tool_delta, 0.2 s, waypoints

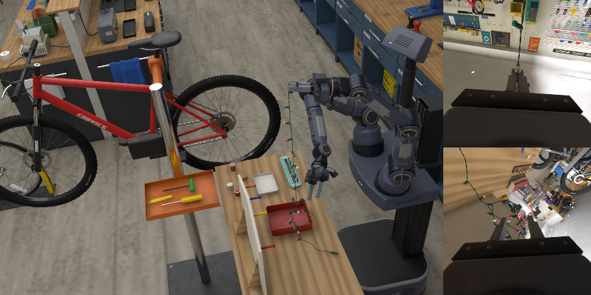R 203 1506 1430, -31 34 -89, 58 -67 -46, 44. L 126 901 1376, -99 -10 3, -3 0 -100, 2. Camera 1796, -8 63 77, 99 13 0

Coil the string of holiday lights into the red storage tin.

R501502502500500536497 L500500500500500500498
